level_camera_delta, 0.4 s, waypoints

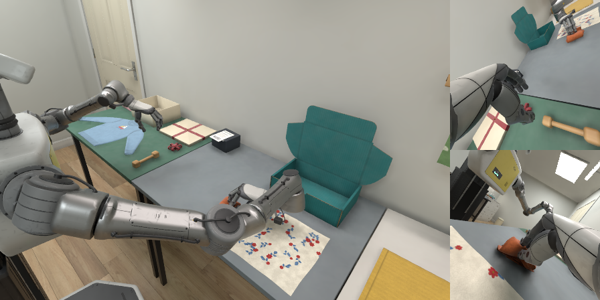R 35 686 737, -59 77 23, -73 -63 27, 4, tips 16 37 135, 25 57 136, 4 58 137, -11 52 132. L -353 551 1128, 18 98 0, -98 18 -1, 56, tips 13 -14 134, 24 -86 135, 7 -87 135, -11 -87 132. Base. Camera 724, 0 51 86, 100 -1 0

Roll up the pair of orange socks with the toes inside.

R495495502500500500497t500509496i499502499m502507498r500515502 L522507486499492502509t499506500i500493500m500493500r500493500 B500500500
